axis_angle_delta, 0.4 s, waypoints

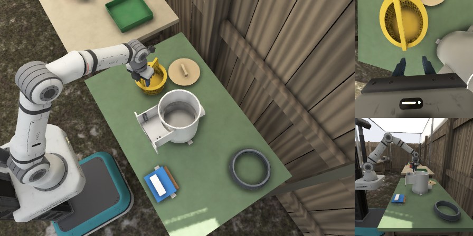R 601 147 189, -2 -1 -100, 51 -86 0, 44. Camera 448 -445 1237, 18 32 -93, 87 -49 0

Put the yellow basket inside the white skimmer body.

position: 5.3 6.0 -0.2; rotation: 0.00 0.02 -1.00 0.5
